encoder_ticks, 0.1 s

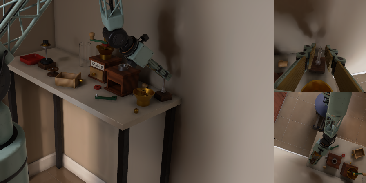R joints -13 47 117 -143 38 -12, 942 88 124, 75 -20 -63, -26 -97 0, 30. Torso joints 222. Camera -375 -959 778, 67 62 -41, 69 -72 5
1897,2585,3384,416,2479,1915,30,222

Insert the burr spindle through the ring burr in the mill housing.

1899,2587,3382,410,2480,1918,30,222
